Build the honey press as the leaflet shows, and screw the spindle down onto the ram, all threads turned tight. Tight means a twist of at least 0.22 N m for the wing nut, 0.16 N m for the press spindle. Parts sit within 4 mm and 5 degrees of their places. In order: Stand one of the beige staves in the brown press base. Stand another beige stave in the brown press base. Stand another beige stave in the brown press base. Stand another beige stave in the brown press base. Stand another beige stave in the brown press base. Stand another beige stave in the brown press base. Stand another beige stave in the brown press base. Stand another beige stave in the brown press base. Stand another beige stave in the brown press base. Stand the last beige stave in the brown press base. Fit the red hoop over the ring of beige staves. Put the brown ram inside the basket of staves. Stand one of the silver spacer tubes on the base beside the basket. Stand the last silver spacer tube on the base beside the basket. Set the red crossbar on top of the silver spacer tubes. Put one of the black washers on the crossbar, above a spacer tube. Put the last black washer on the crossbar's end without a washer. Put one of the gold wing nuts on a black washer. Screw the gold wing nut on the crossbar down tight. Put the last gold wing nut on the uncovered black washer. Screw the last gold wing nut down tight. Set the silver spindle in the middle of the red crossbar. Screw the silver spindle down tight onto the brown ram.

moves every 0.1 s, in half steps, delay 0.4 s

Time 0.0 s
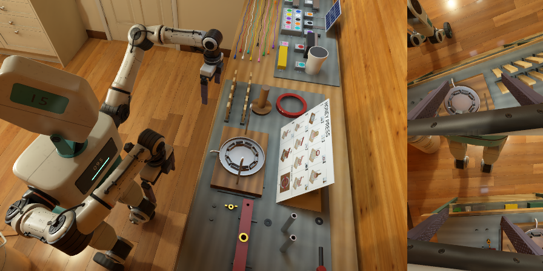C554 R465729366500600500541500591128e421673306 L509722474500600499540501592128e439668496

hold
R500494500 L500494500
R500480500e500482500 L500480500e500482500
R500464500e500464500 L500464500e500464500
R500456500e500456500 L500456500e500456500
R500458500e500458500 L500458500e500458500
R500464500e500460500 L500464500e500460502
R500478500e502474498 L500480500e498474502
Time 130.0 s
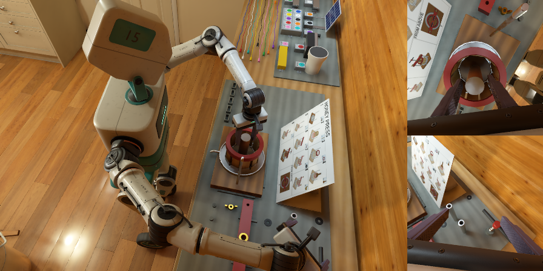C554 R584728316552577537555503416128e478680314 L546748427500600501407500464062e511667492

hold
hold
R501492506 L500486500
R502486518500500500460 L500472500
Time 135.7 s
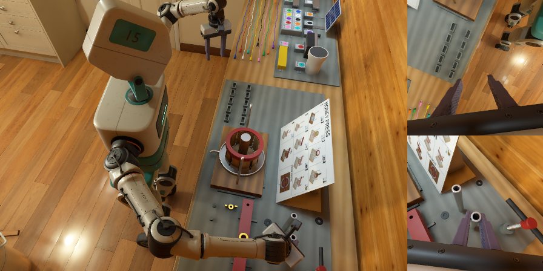C554 R582757327546582534559500419021e476691309 L514718529500600500407500464062e458684566

R470428556500492500500
R464428566500492500500
R461432570502490500500
R459436573502490500500e478466503
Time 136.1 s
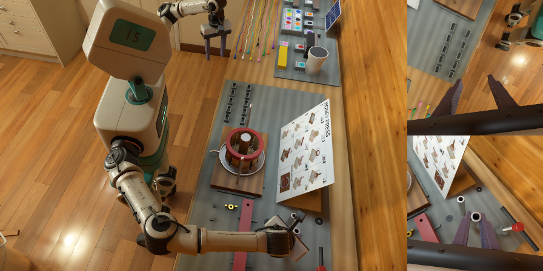C554 R580742329546582534560500420021e474684310 L514718529500600500407500464062e458684566

R459438573500490500500
R460438575500490500500
R458440577500490502500
R458442577500490502500
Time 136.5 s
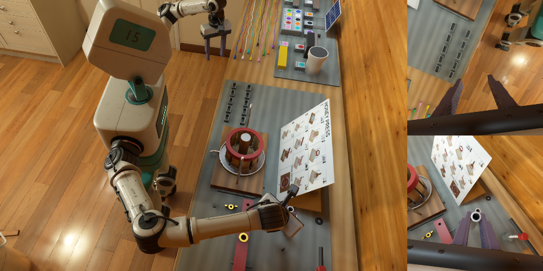C554 R574728341544582536564499423021e469677309 L514718529500600500407500464062e458684566

R458444577500490500500
R458444577502490500500
R456446578502492500500e494466518
R457448580500492500500e495464522
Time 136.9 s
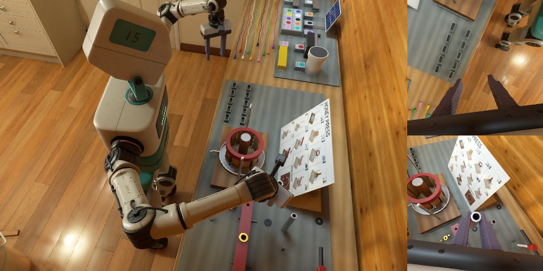C554 R565714357542582540569500428021e465670310 L514718529500600500407500464062e458684566

R457448580500492500500e498464525
R458452577502492500500e498466525
R461456570
R469470554
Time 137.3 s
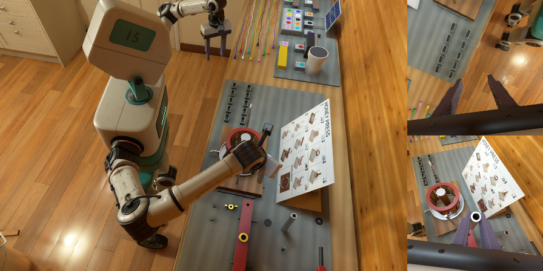C554 R554700377538582543575500434021e464663313 L514717529500600500407500464062e458684566

R481490535
R491506516 L500500500
R497516505
R500516500
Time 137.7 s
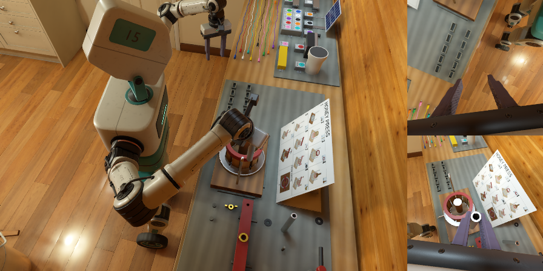C554 R545691392536582545578500437021e463656319 L514718529500600500407500464062e458684566

hold
hold
hold
R497502495498500500500
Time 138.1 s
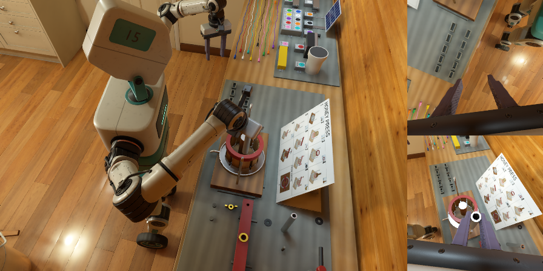C554 R541690398536582545578500437021e463655320 L514718529500600500407500464062e458684566

R493504489
R491502486
R491502486500500502500
R496506491
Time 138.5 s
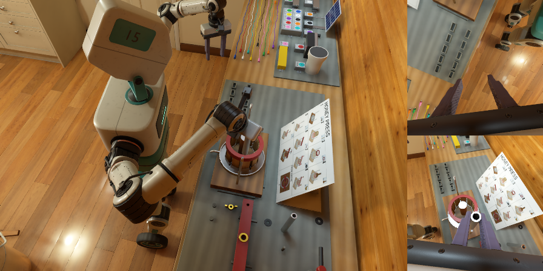C554 R542691398536582545578500437021e463655320 L514718529500600500407500464062e458684566

R500510498
R500516502
R500522500
R500532498
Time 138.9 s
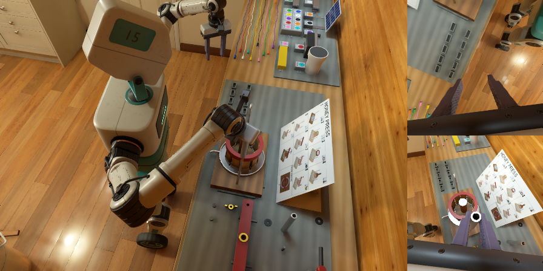C554 R540692395536582544578500437021e461656318 L514718529500600500407500464062e458684566

R500542500e496508493
R500560500
R500578500
R500590500
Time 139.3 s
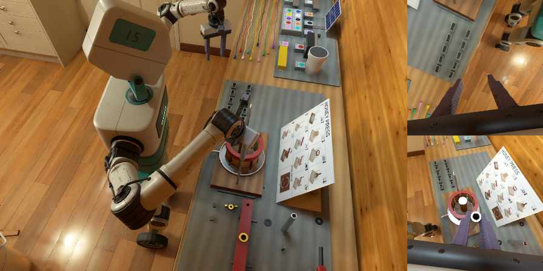C554 R540696395535582544578500437021e461657317 L514718529500600500407500464062e458684566

R500592500
R498590500e508518492
R498590500e514526491
R500590500e520538487
